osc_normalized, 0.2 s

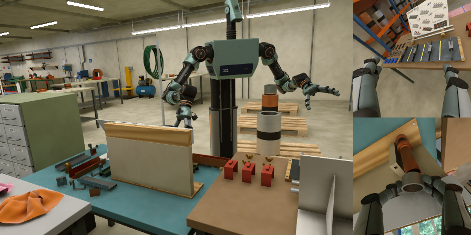R 517 -480 260, 40 -33 -86, 85 48 21, 40, tips 0 -28 145, 12 27 146, -12 30 146. L 535 287 366, 91 -14 -39, -34 -78 -52, 126, tips 0 75 145, 12 -74 147, -12 -74 147. Base. Camera 1587 -693 614, -96 18 -23, 20 98 -6

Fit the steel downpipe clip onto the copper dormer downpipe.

[0.019, 0.003, -0.030, -0.012, -0.001, 0.012, 0.59, 0.000, 0.000, 0.000, 0.000, 0.000, 0.000, 0.000, 0.000, 0.000, 0.000, 0.000, 0.000, 0.000, 0.000, 0.000, -1.00, 0.000, 0.000, 0.000, 0.000, 0.000, 0.000, 0.000, 0.000, 0.000, 0.000, 0.000, 0.000]
